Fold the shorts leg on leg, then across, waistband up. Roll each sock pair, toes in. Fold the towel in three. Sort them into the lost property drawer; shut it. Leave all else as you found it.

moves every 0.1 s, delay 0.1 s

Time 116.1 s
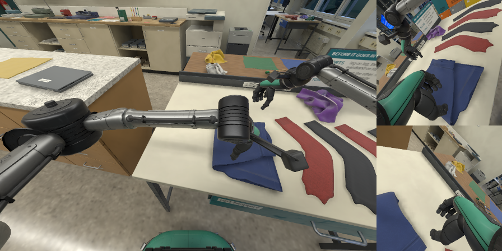C548 R580587365500600499480501598041t515519625i521575625m504575626r487576621l473577609e618549264 L544587300500600500429500430042t515481624i521425625m504424625r487424622l473421609e441550291 E500535

R500500501 L508501498500501500500
hold
hold
hold
hold
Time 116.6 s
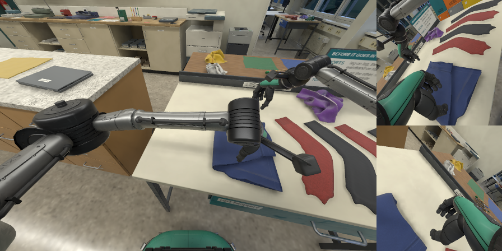C548 R580587365500600499482501598041t515519625i521575625m504575626r487576621l473577609e618549264 L546587300500600500428500430042t515481624i521425625m504424625r487424622l473421609e444550291 E500535

hold
B499498500
B498494501
B497489502
B496484503
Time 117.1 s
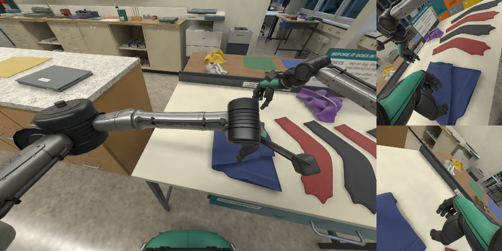C548 R580587365500600499482501598041t515519625i521575625m504575626r487576621l473577609e618549264 L546587300500600500428500430042t515481624i521425625m504424625r487424622l473421609e444550291 E500535

B494479503
L501500499 B493475504
B492471505
B491467506
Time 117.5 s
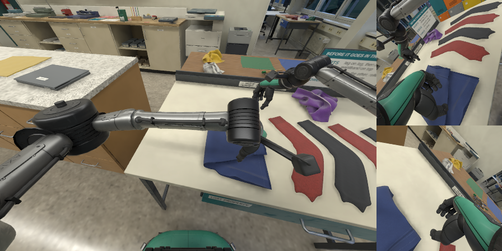C548 R580587365500600499482501598041t515519625i521575625m504575626r487576621l473577609e618549264 L546587300500600500428500430042t515481624i521425625m504424625r487424622l473421609e444550291 E500535

B490463507
B489460507
B488456507
B487453508
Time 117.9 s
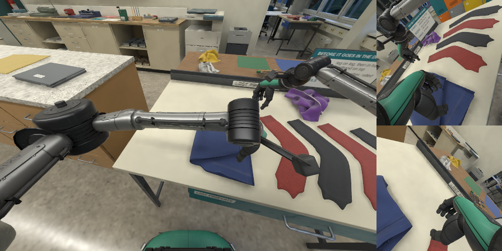C548 R580587365500600499482501598041t515519625i521575625m504575626r487576621l473577609e618549264 L546587300500600500428500430042t515481624i521425625m504424625r487424622l473421609e444551291 E500535

B486451509
B486449509
B486446509
B485445509
